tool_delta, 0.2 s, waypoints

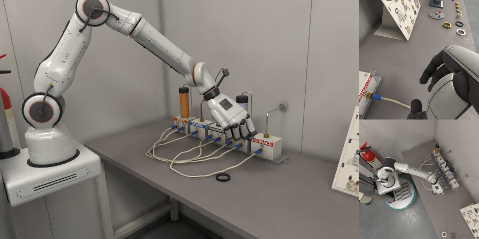R 215 399 1069, 26 90 35, 55 16 -82, 23, tips 24 36 155, 24 97 156, 8 62 105, -14 57 92, -30 55 84. Base. Camera 549, -2 29 96, 100 5 0

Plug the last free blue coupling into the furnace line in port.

R472504471500499500500t499500501i500500500m500500500r500500501l500500500
